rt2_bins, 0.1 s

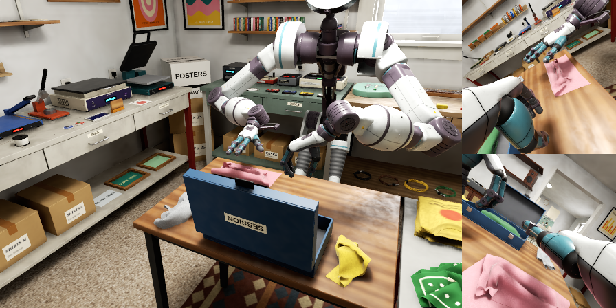R 573 -213 870, 50 0 -87, 87 -1 50, 49, tips 106 110 87, 37 173 125, 6 186 129. L 660 55 922, -1 0 -100, -17 99 0, 40, tips 22 -28 153, 30 -88 155, 6 -89 155. Base. Camera 1655 294 1456, -80 -42 -42, -45 89 -2

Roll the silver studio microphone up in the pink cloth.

0 128 128 128 128 128 128 125 131 125 127 128 128 128 128 128 128 128 128 128 128 128 128 169 128 128 128 128 128 128 128 128 128 128 128 128
